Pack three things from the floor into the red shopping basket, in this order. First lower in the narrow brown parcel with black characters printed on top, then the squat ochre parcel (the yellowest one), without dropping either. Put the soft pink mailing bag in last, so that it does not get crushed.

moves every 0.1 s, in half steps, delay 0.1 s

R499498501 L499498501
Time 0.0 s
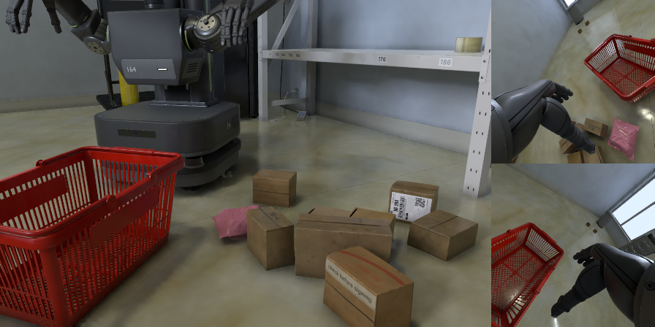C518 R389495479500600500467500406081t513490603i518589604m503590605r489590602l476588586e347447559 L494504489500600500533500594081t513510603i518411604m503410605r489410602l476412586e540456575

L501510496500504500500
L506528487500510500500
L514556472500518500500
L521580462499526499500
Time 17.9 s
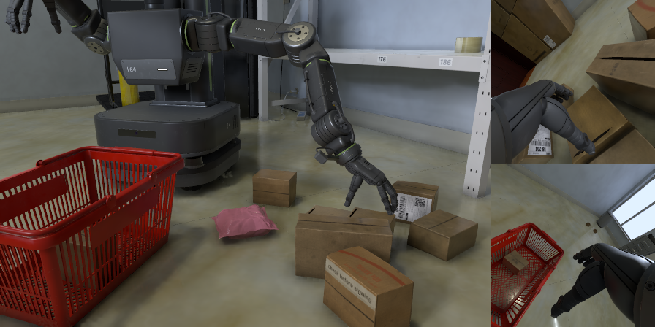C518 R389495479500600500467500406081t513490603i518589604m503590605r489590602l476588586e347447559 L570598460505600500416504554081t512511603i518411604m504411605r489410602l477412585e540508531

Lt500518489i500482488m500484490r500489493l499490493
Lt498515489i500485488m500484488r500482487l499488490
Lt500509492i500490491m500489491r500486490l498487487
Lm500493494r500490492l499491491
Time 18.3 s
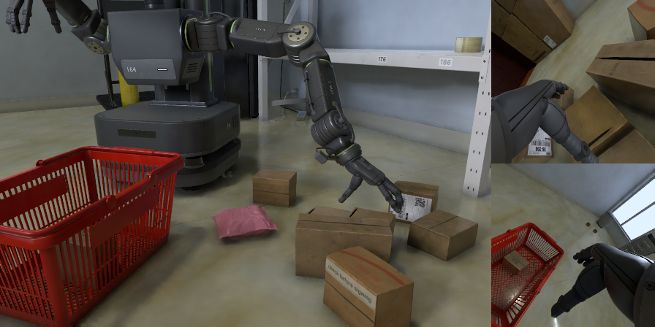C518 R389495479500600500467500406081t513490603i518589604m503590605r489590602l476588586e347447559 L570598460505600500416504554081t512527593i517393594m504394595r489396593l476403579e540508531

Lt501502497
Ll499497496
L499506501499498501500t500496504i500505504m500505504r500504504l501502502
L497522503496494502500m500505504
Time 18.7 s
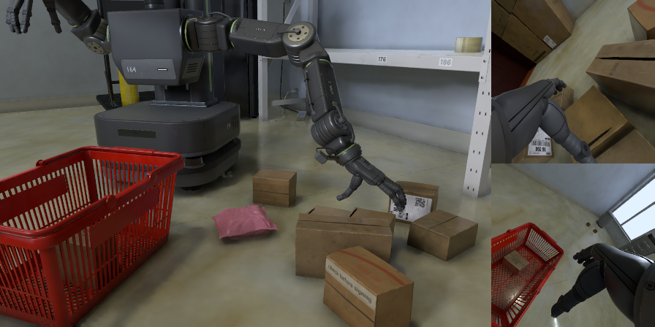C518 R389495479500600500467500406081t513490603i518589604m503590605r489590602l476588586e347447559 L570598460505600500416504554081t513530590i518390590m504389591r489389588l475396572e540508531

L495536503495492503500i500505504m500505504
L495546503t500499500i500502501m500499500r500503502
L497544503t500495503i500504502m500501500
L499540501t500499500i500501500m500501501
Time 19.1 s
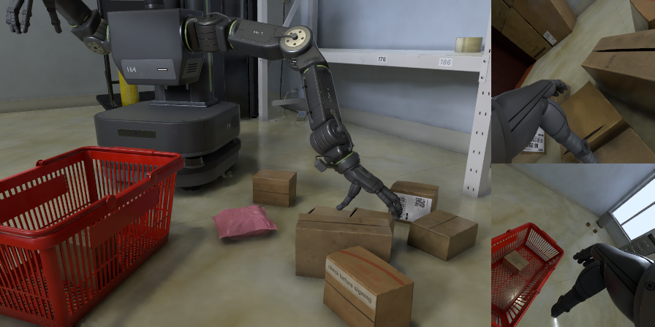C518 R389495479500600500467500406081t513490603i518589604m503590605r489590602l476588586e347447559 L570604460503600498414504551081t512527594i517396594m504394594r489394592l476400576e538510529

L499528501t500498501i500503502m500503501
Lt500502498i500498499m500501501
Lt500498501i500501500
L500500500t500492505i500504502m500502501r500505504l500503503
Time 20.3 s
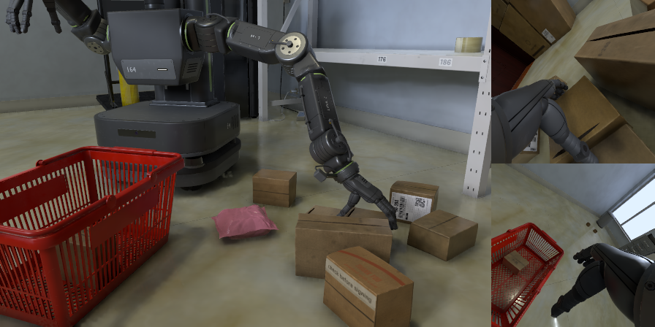C518 R389495479500600500467500406081t513490603i518589604m503590605r489590602l476588586e347447559 L570609460504600498414504551081t512526594i517395594m504406603r489404599l476412585e535514526

Lt500489506i500506503m500502499r500501500
Lt501481509i500510505m500504500l500496497
Lt501485507i500507504r500501501
Lt501494502i500504503m500508503r500499500l500501501
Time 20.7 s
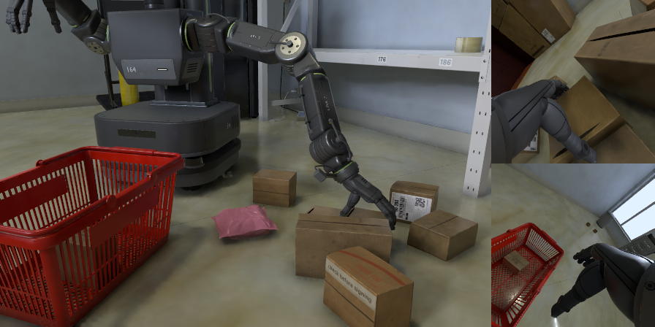C518 R389495479500600500467500406081t513490603i518589604m503590605r489590602l476588586e347447559 L570609460503600498414504551081t512518599i517402598m504406602r489404598l476408582e535514526

Lt501495502i500503502m500511503l500503503
L500500500500498500500t501494502i500505502m500512503r500502501l500504503
Lt500492503i500507503m500513503r500502501l500504503
Lt501490503i500507503m500514503
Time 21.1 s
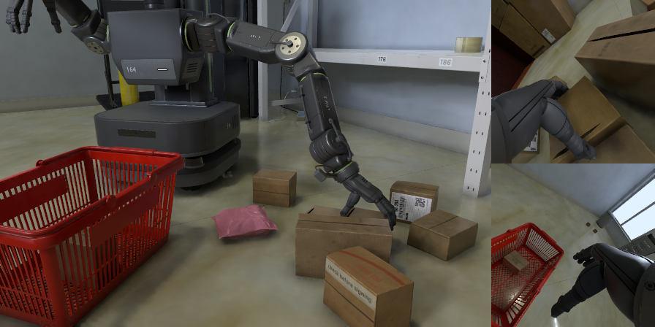C518 R389495479500600500467500406081t513490603i518589604m503590605r489590602l476588586e347447559 L570609460503600498414504551081t512516600i517404599m504407604r489404599l476410584e535514526

Lt501489503i500507503m500515502r500502501
Lt501488503i500508503m500515502
L499500501t501487503i500509503m500516502r500502501l500501501
hold
Lt501486503i499510503m500518502r500503501
hold
Lt501485504i499511504r500504501
hold
Lt500486503
L499498501
L500484500
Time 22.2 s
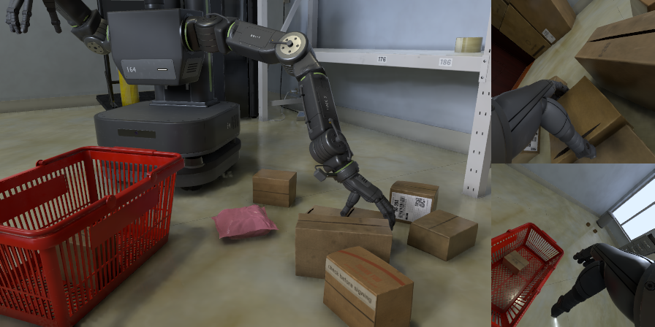C518 R389495479500600500467500406081t513490603i518589604m503590605r489590602l476588586e348447559 L570608460503600498414504551081t512515601i517405600m504407604r489406600l476412586e535514526

L500464500
L503430500
L499400501500500500500
L482380508500506500500
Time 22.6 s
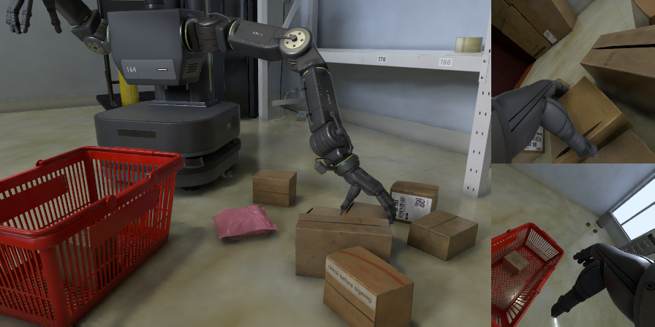C518 R389495479500600500467500406081t513490603i518589604m503590605r489590602l476588586e347447559 L570604460503600498414504550081t515515601i517405600m503408605r489407600l476413586e537511529

L459374519500514500500t496486503m500519502
L431380524500526500500
L408390525499536499500
L395402521497542500500t495486503i501511503m501519502r501504501
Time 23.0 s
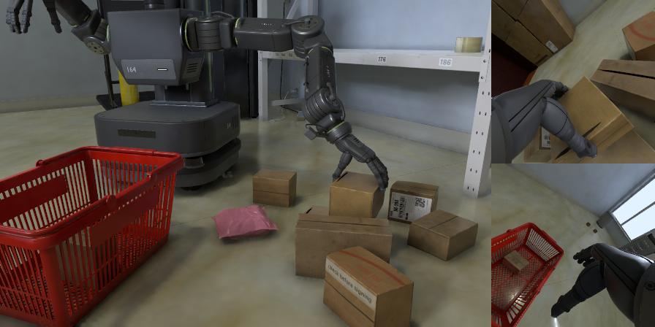C518 R389495479500600500467500406081t513490603i518589604m503590605r489590602l476588586e347447559 L564585462504600498417504556081t514515601i517405600m503408605r489407600l476413586e546503541

L388410518497546500500e518492564
L385418515500550500500e514498550
L383426511500552500500
L383432508500552500500
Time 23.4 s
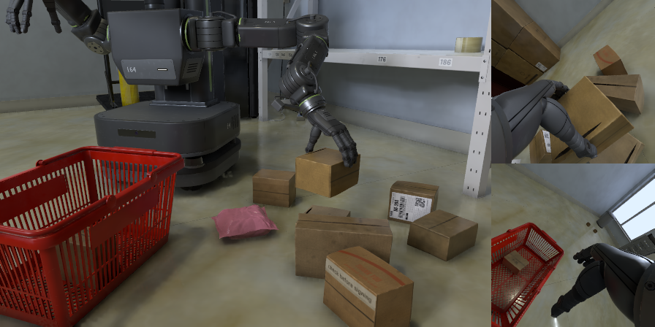C518 R389495479500600500467500406081t513490603i518589604m503590605r489590602l476588586e347448559 L547570466504600496433505574081t514515601i518406600m504408605r490407600l476413586e550500553

L384436506500550500500
L384438504500550500500
L383442502499552501500
L384446501499552501500
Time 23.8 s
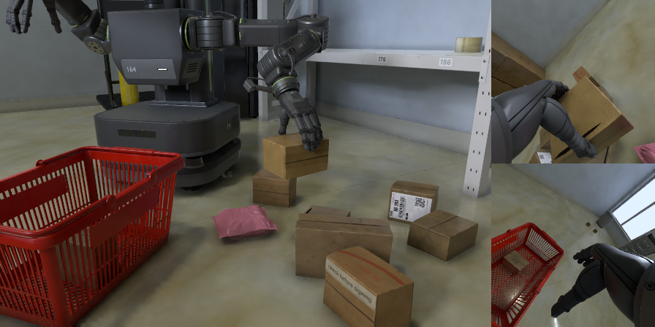C518 R389495479500600500467500406081t513490603i518589604m503590605r489590602l476588586e347447559 L526559467503600495460506592081t513515601i518406600m504408605r490407600l476413586e551500556

L384450498499552501500
L384452495500552500500
L385454494499552499500r501505502
L385456494499550499500
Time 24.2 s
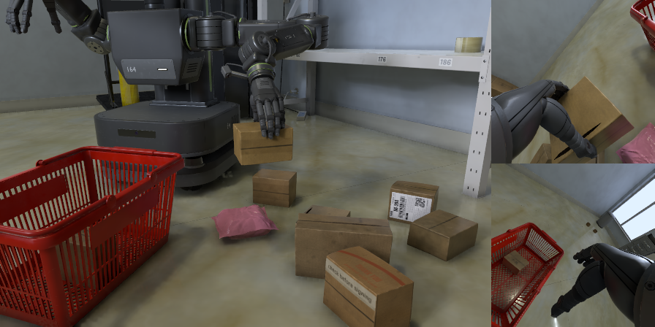C518 R389495479500600500467500406081t513490603i518589604m503590605r489590602l476588586e347447559 L507551466502600494489506599081t513515601i518406600m504408605r490407600l476413586e550499552

L385460494500550500500
L386464492500550500500m501520502r500506502
L386466492499552501500
L389468492499550501500
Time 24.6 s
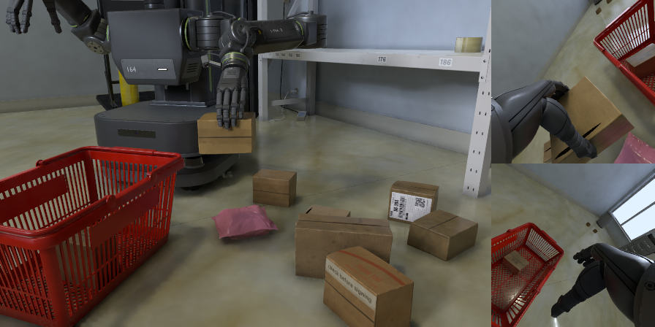C518 R389495479500600500467500406081t513490603i518589604m503590605r489590602l476588586e347447559 L488546465501600494517506598081t513515601i518406600m504408605r490407600l476413586e547499544

L389470492500550500500
L392476492499550499500
Re501500499 L392478492499550499500e460488434
L395484495499550499500
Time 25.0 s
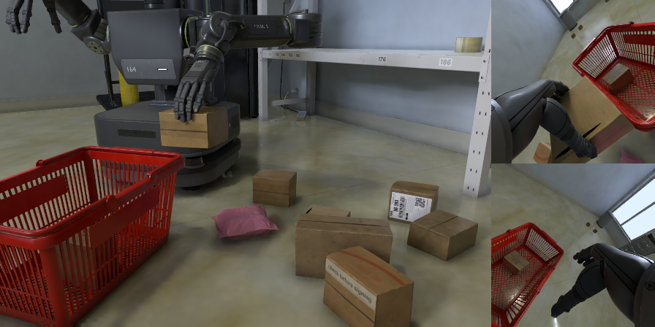C518 R389495479500600500467500406081t513490603i518589604m503590605r489590602l476588586e347447559 L470541464499600494545506589081t513515601i518406600m504408605r490407600l476413586e542498534

L396486493500550500500t496485503i500509503m500519502r501507502
L399494496500550500500
L402498496499550501500
L406506497497550500500
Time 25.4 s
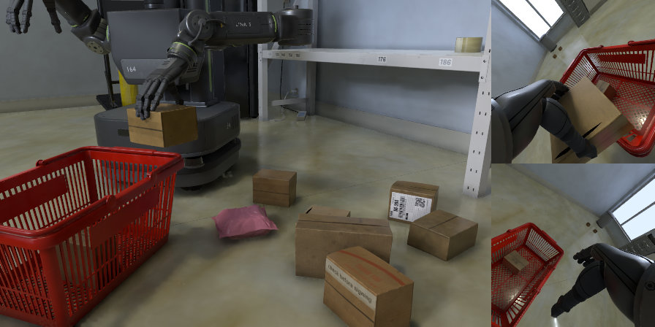C518 R389495479500600500467500406081t513490603i518589604m503590605r489590602l476588586e348447559 L453540463498600494568505573081t513515601i518406600m504408605r490407600l476413586e534497523

L409512499497550500500
L414520501500550500500
L418528502500548500500e441508452
L422538503500548500500e441512455
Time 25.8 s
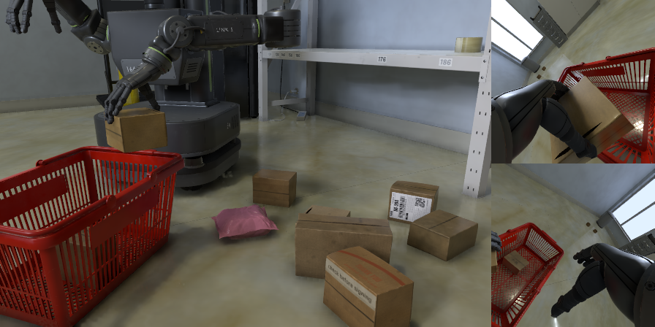C518 R389495479500600500467500406081t513490603i518589604m503590605r489590602l476588586e348447559 L438543462497600495586505550081t514515601i518406600m504408605r490407600l476413586e525497514

L427546504500548500500
L437552505500546500500
L447552506500542500500
L459546507500532500500
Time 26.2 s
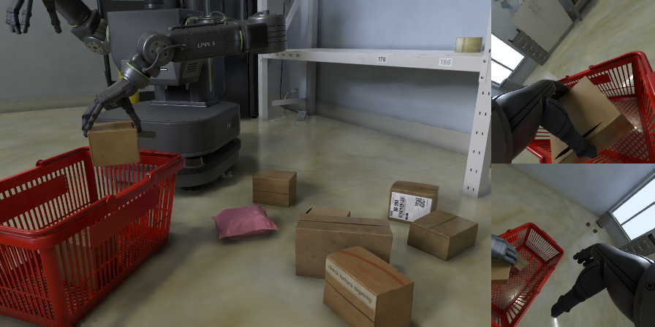C518 R389495479500600500467500406081t513490603i518589604m503590605r489590602l476588586e348447559 L426551463496600496597505525081t513515601i518406600m504408605r490407600l476413586e515500507

L471538506500524500500
L482522505500514500500
hold
hold
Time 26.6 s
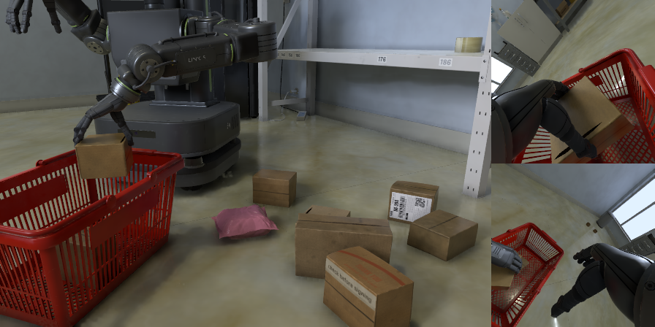C518 R389495479500600500467500406081t513490603i518589604m503590605r489590602l476588586e348447559 L421557464496600497599505512081t514515601i518406600m504408605r490407600l476413586e509505504

L500498500
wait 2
L493510502500508500500
L485528505500516500500
L475554507500528500500
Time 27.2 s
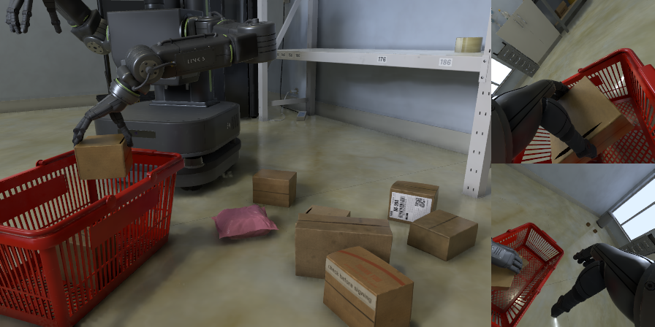C518 R389495479500600500467500406081t513490603i518589604m503590605r489590602l476588586e348447559 L421558464495600497599505510081t514515601i518406600m504408605r490407600l476413586e508505504

L468576512501536499500
L465600512501540499500e438556488
L465616512501542499500e426566490
L467626510501540499500e422570497
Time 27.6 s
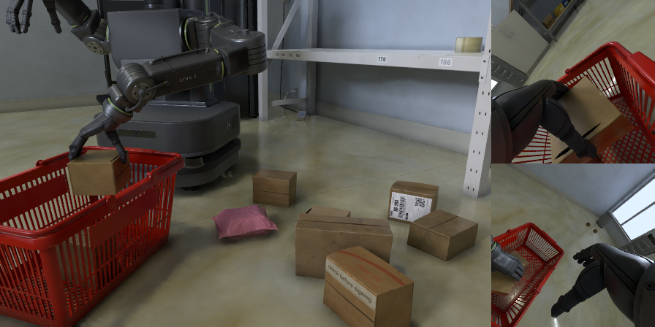C518 R389495479500600500467500406081t513490603i518589604m503590605r489590602l476588586e348447559 L417567465495600499600505495081t514515601i518406600m504408605r490407600l476413586e501512502

L471628509500536500500e417578503
L476620506500528500500e420570509
L483608504499520499500
L489586501499512499500
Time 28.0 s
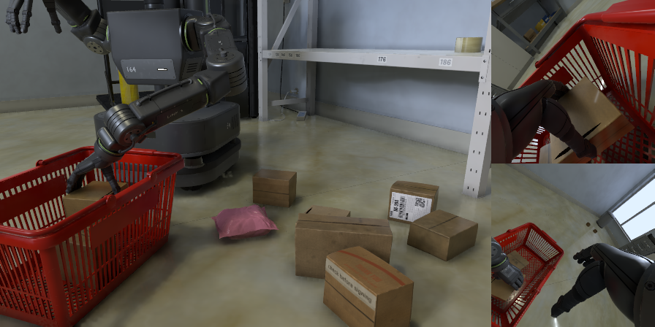C518 R389495479500600500467500406081t513490603i518589604m503590605r489590602l476588586e348447559 L411591466496600501596504471081t514515601i518406600m504408605r490407600l476413586e488524502

L491568498499508499500
L496550496
L497536497
L497520497
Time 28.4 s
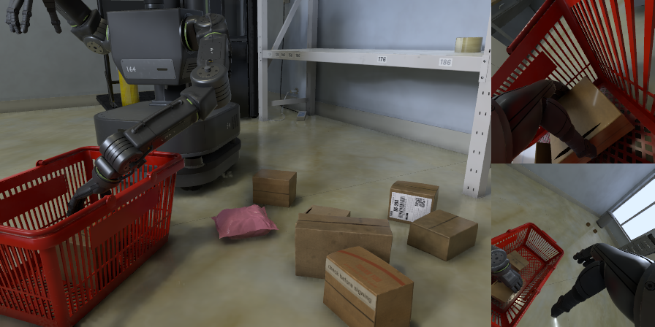C518 R389495479500600500467500406081t513490603i518589604m503590605r489590602l476588586e348447559 L410604466496600502594504465081t514515601i518406600m504408605r490407600l476413586e478532504

L499508499
hold
hold
Li501510503r500506502
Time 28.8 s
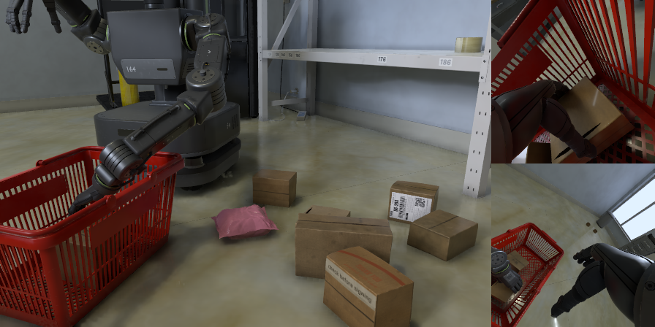C518 R389495479500600500467500406081t513490603i518589604m503590605r489590602l476588586e348447559 L409607466496600501594504465081t514515601i518406600m504408605r490407600l476413586e476533505

hold
L500500500t498492502i500505502m500509502r500503501
L500498500t501500500i499500500m499500500r500501500
Lt500501499i500499499m500499499r500499499l500499499
L500496500t499502499i500499499m500499499r500499499l500498499
L501482501t499502499i500498499m500499499r500498499l500497498
L504462504t500503498i500497498m500498498r500497498l500497498
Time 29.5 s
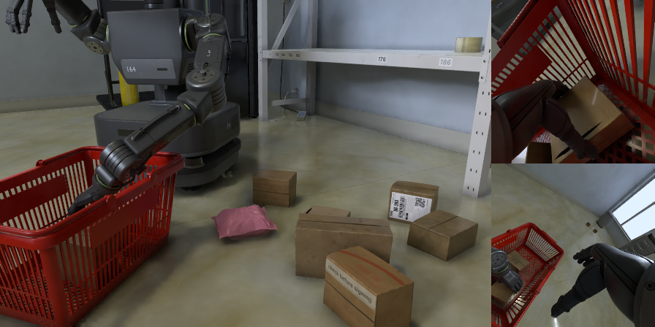C518 R389495479500600500467500406081t513490603i518589604m503590605r489590602l476588586e348447559 L409607466496600501594504465081t515517600i518404599m504406605r490406600l476413586e476533505

L512434508499498499500t499508495i500490493m500488491r500491494l499489491
L521408516499496499500t500510493i500489492m500487489r500489493e577446483
L534388522499492499500t497508494r500491494e594432485
L547380531500488497500t499504496i500497498r500494496l500496496e603426493
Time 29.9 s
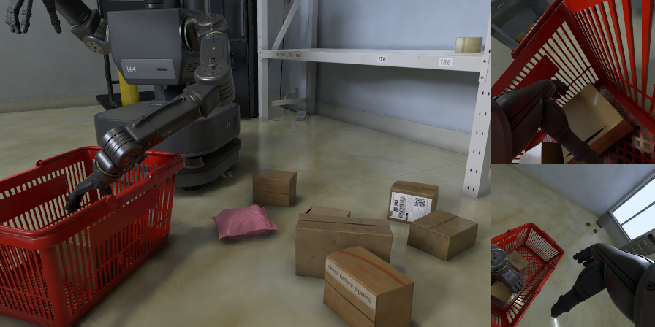C518 R389495479500600500467500406081t513490603i518589604m503590605r489590602l476588586e348447559 L411598466497600500594503466081t513525595i518396594m504396597r490398595l476403579e483529503

L562378539500486497500i500500501l500496495e612424506
L572382543501484499500m499500500
L583390545501482499500
L593398546501480499500
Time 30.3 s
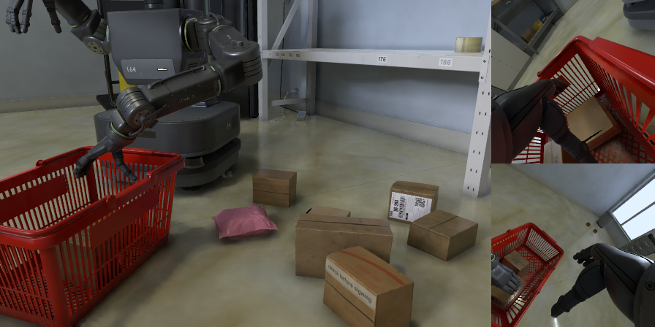C518 R389495479500600500467500406081t513490603i518589604m503590605r489590602l476588586e348447559 L418581471498600498596501472081t512529592i518392592m504392593r490392591l476399575e502516503

L603410544501480499500
L614422543501478501500
L621438541503478503500
L631454539502478504500
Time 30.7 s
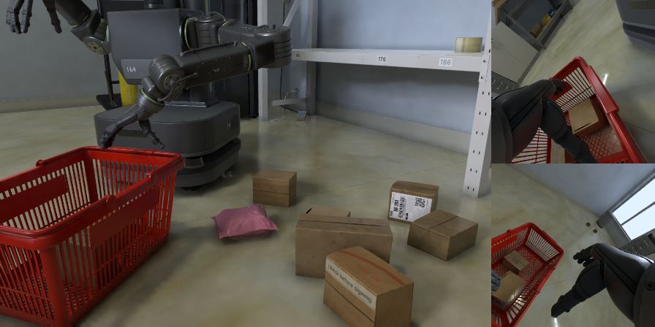C518 R389495479500600500467500406081t513490603i518589604m503590605r489590602l476588586e348447559 L434565478498600498599501483081t512529592i518393592m503392593r490392591l475399574e521507512

L637472536502478504500
L641488535502478504500
L641508532502478504500
L639526528502476504500
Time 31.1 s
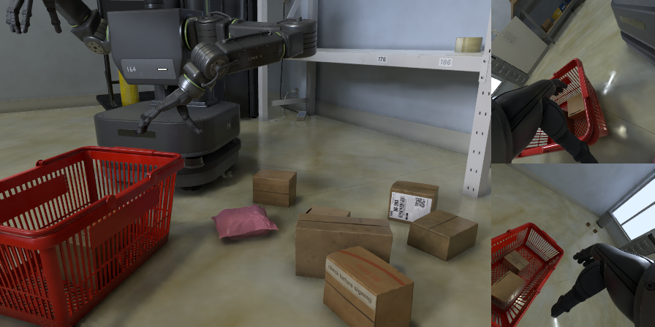C518 R389495479500600500467500406081t513490603i518589604m503590605r489590602l476588586e348447559 L458558485496600497600504498081t512529592i518393592m503392593r490392591l475398574e539503529

L632550524501476501500
L620572519501478499500
L604592515503480497500
L590608511503480494500
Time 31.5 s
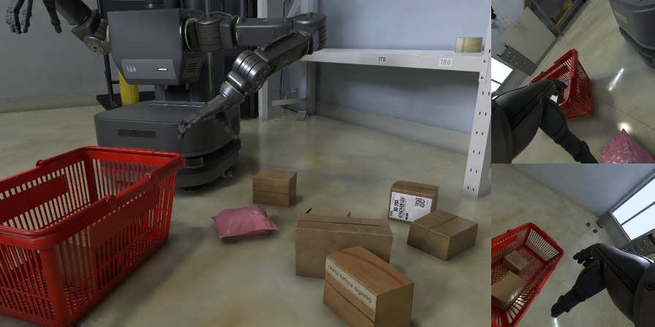C518 R389495479500600500467500406081t513490603i518589604m503590605r489590602l476588586e348447559 L479564489494600497599507511081t512529592i518393592m503392593r490392591l475398574e548499546

L574618507502482491500
L561624504502484491500
L548620503502486491500
L536610502501490493500
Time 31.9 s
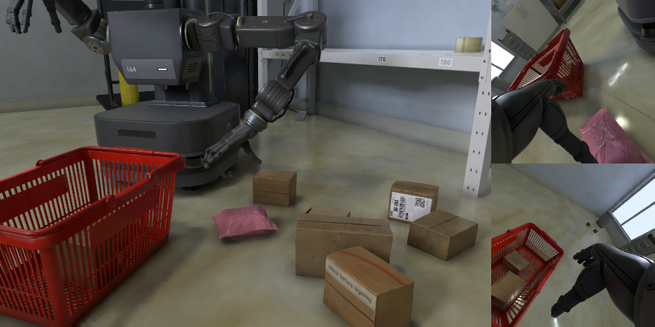C518 R389495479500600500467500406081t513490603i518589604m503590605r489590602l476588586e348447559 L491581490496600498598504520081t512529592i518393592m503392593r490392591l475398574e548500546

L526592501501494493500
L516570501
L509548502500498497500
hold
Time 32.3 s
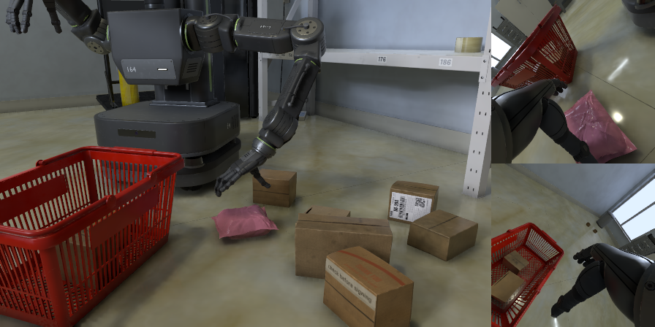C518 R389495479500600500467500406081t513490603i518589604m503590605r489590602l476588586e348447559 L498600490500600500597500526081t512529592i518393592m503392593r490392591l475398574e545505541

hold
hold
hold
hold
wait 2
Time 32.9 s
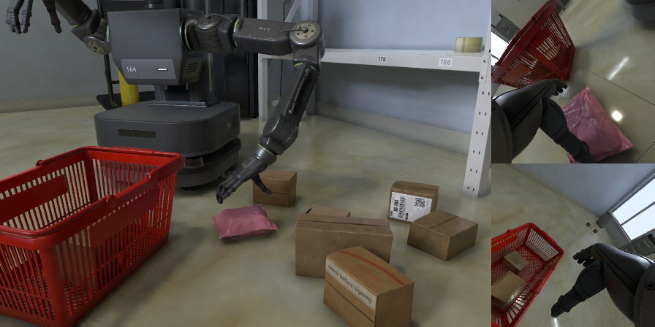C518 R389495479500600500467500406081t513490603i518589604m503590605r489590602l476588586e348447559 L498603490500600500596500526081t513529592i518393592m503392593r490392591l475398574e545506540

Re500500500 Le500508506
hold
hold
Le500508506
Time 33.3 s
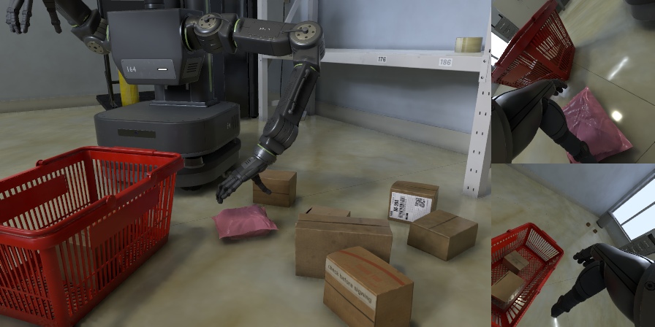C518 R389495479500600500467500406081t513490603i518589604m503590605r489590602l476588586e348447559 L498603490500600500597500526081t513529592i518393592m503392593r490392591l475398574e545507540

Le500512508
L500498500
Le504514514
hold
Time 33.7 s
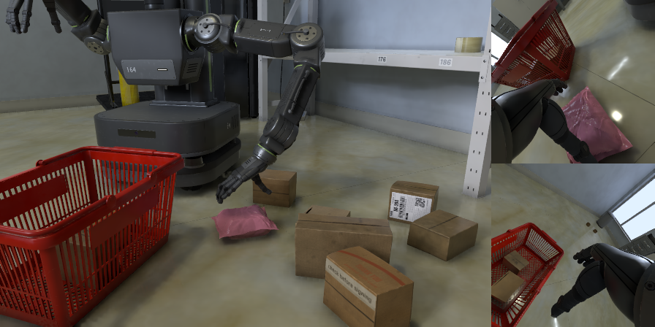C518 R389495479500600500467500406081t513490603i518589604m503590605r489590602l476588586e348447559 L498603490501600500596500526081t512529592i518393592m503392593r490392591l475398574e545508541

Le504520517
hold
Le504526522
Le504534528
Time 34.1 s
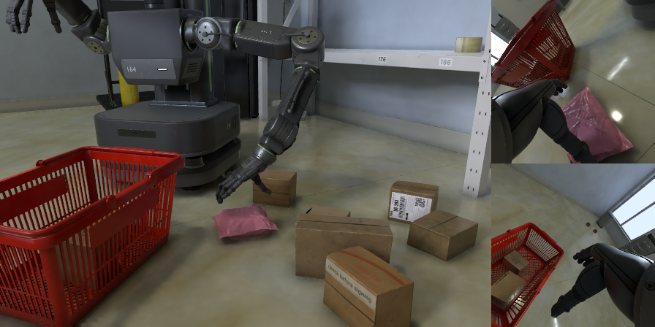C518 R389495479500600500467500406081t513490603i518589604m503590605r489590602l476588586e348447559 L498603490500600500597500526081t513529592i518393592m503392593r490392591l475398574e546510543

L500500500e503546535
Le501552538
Le497564545
L501498499500496500500e494564548
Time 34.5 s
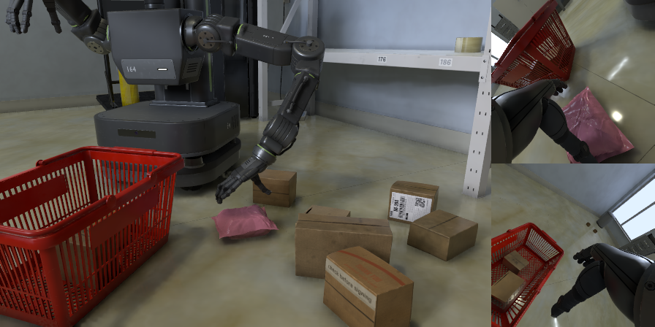C518 R389495479500600500467500406081t513490603i518589604m503590605r489590602l476588586e348447559 L498603490500600500597500526081t513529592i518393592m503392593r490392591l475398574e546517548

L503498500500488500500e495550541
L501498499500480500500
L500500497499470499500
L498500496499462499500
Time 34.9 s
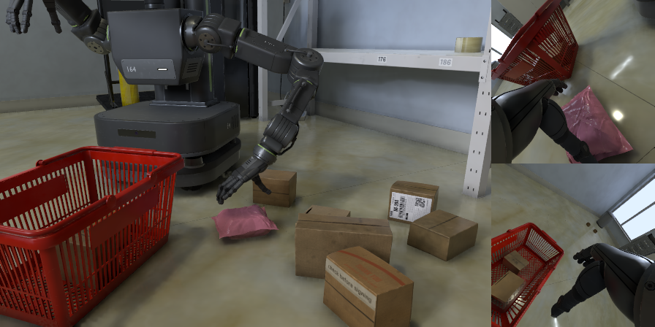C518 R389495479500600500467500406081t513490603i518589604m503590605r489590602l476588586e348447559 L498603490500600500594500533081t513529592i518393592m503392593r490392591l475398574e546525555

L498500496499456499500
L498500496500454500500
L498502496500452500500
L498502496499452501500
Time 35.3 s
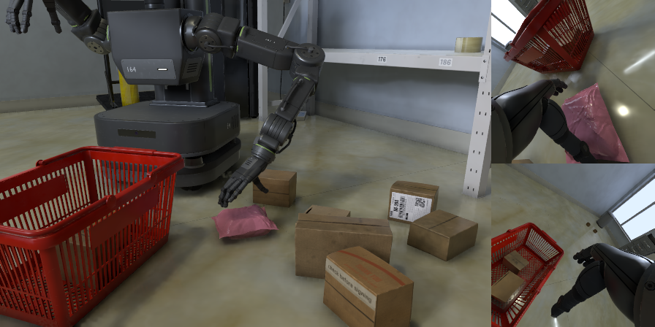C518 R389495479500600500467500406081t513490603i518589604m503590605r489590602l476588586e348447559 L498604489501600500583499555081t513529592i518393592m503392593r490392591l475398574e547522556

L497500497499452501500
L497500497499452501500
L496500496499452501500
L497500495499452501500
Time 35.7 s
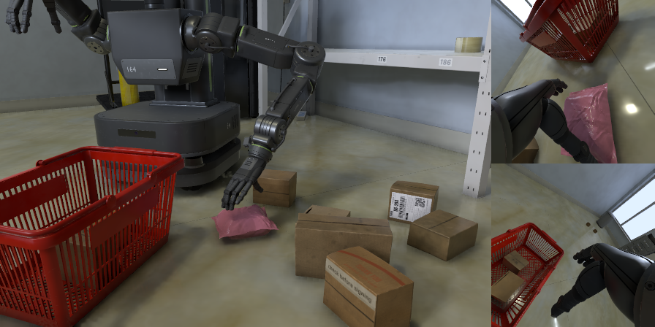C518 R389495479500600500467500406081t513490603i518589604m503590605r489590602l476588586e348447559 L498604488500600500565499576081t513529592i518393592m503392593r490392591l475398574e548521557

L500500494499452499500
L501500493499450499500
L501500493499450499500
L500500494499450499500
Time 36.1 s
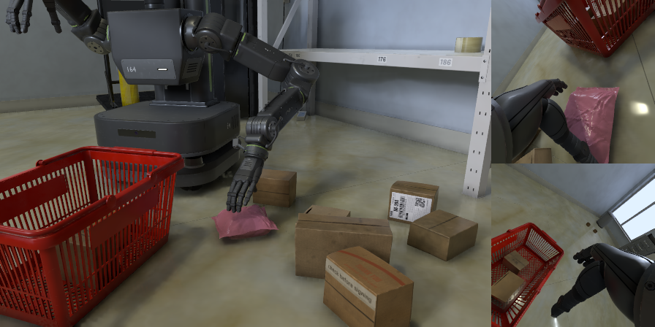C518 R389495479500600500467500406081t513490603i518589604m503590605r489590602l476588586e348447559 L498605487500600500542500591081t513529592i518393592m503392593r490392591l475398574e544534568

L498502496499452499500
L498502496500452500500
L498502496500452500500
L498502496500452500500
